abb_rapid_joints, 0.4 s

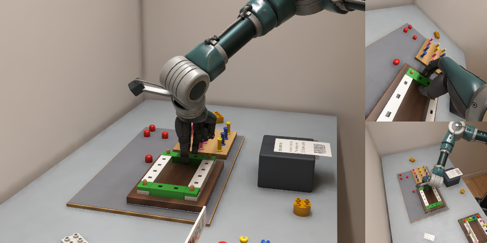R joints 45 101 -76 95 70 -88 145, 225 -640 46, 0 -3 -100, -81 -59 2, 31, tips 15 24 124, 24 70 125, 6 70 125, -10 41 64, -22 40 57. Torso joints 668. Base. Camera 829 74 443, -60 -73 -33, -77 64 0
MoveAbsJ [44.8,101.2,-76.2,94.7,70.4,-88.2,144.9], vmax, fine, tool0;
g_MoveTo 31.2;
Set_thumb [15.1,23.5,124.1];
Set_index [23.9,69.8,125.2];
Set_middle [6.5,69.7,125.1];
Set_ring [-10.0,41.0,63.6];
Set_little [-22.0,39.8,56.7];
Set_torso [667.7];
Set_base [0.0,0.0,0.0];

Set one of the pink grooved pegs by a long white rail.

MoveAbsJ [48.8,104.0,-75.5,92.8,72.9,-93.1,143.2], vmax, fine, tool0;
g_MoveTo 31.4;
Set_thumb [15.3,23.4,124.1];
Set_index [23.9,70.1,125.2];
Set_middle [6.4,70.0,125.1];
Set_ring [-9.9,39.8,65.7];
Set_little [-21.7,39.8,57.9];
